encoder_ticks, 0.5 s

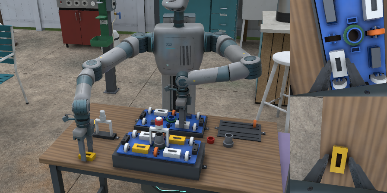R joints 84 34 -92 44 -90 82 -67, 782 -430 21, 0 0 -100, -97 23 0, 59. L joints 90 21 -99 111 88 -82 -10, 512 28 49, -2 1 -100, -98 19 2, 40. Torso joints 651. Base. Camera 2129 25 994, -89 -11 -44, -10 99 -4
3005,2436,999,2545,1029,2984,1285,59,3077,2281,916,3311,3047,1120,1932,40,651,0,0,2048

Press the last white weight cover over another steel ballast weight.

3005,2431,999,2535,1030,2985,1280,59,3068,2282,900,3312,3023,1143,1936,30,649,0,0,2048
